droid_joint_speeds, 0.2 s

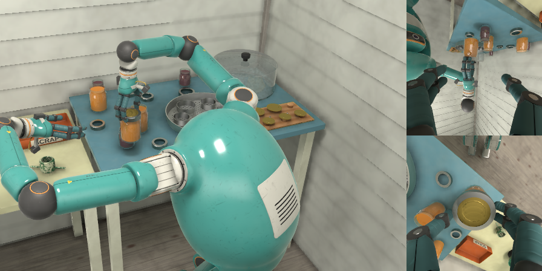R joints 130 49 -66 104 111 -101 -12, 424 -25 199, 1 0 -100, -17 99 0, 71, tips 0 -45 145, 12 43 146, -12 42 146. L joints 79 96 -41 98 -15 73 14, 465 212 248, -9 -93 -34, 100 -9 0, 101, tips 0 60 146, 12 -58 147, -12 -58 147. Torso joints 374. Base. Camera -570 1026 1058, 45 -70 -55, -82 -57 5

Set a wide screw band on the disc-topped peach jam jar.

[0.12, 0.03, -0.03, -0.12, 0.09, -0.08, -2.04, 0.56, 0.000, 0.000, 0.000, 0.000, 0.000, 0.000, 0.000, 0.000, 0.000, -0.02, 0.00, -0.01, 0.00, 0.00, -0.01, -0.02, 0.20, 0.000, 0.000, 0.000, 0.000, 0.000, 0.000, 0.000, 0.000, 0.000, 0.006, 0.000, 0.000, 0.00]
